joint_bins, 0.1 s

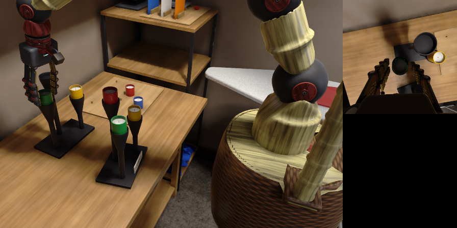R joints -10 29 22 71 -5 48 24, 756 108 248, 17 -3 -99, -21 -98 0, 62. Torso joints 258. Base. Camera 141 703 728, 25 -78 -57, -94 -34 5

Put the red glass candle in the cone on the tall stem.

128 127 128 128 128 129 128 121 128 128 128 128
